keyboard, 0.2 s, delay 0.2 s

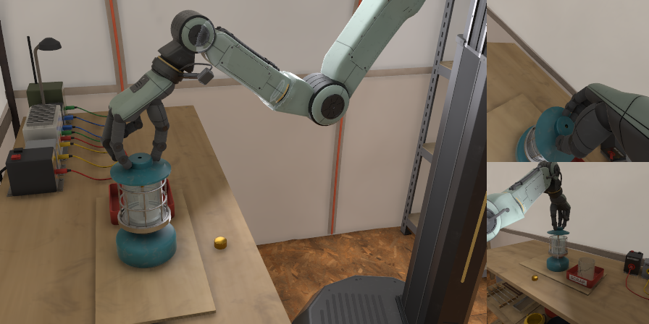R -193 456 895, 0 100 0, -91 0 -42, 40, tips 20 26 149, 31 85 150, 8 85 150, -14 51 68. Base. Camera 698, 1 46 89, 100 -2 0

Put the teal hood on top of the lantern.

> f3 x14 thumb -1 -9 1 index 1 5 1 middle 0 5 1
